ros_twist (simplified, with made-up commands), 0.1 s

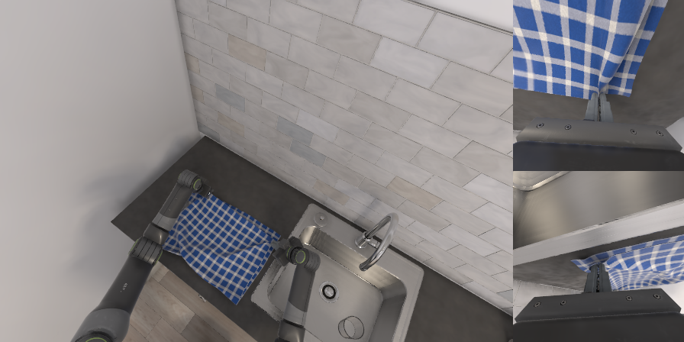R 683 65 206, 16 65 -74, -97 24 0, 2. L 705 447 210, 34 2 -94, -5 100 0, 3. Camera 313 -25 1267, 49 28 -83, 56 -83 6

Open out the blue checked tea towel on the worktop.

right_twist: {linear: {x: 0.028, y: -0.002, z: -0.053}, angular: {x: -0.08, y: -0.01, z: -0.07}}
right_gripper: {position: 0.000}
left_twist: {linear: {x: 0.034, y: 0.001, z: -0.075}, angular: {x: 0.00, y: 0.00, z: 0.00}}
left_gripper: {position: 0.005}
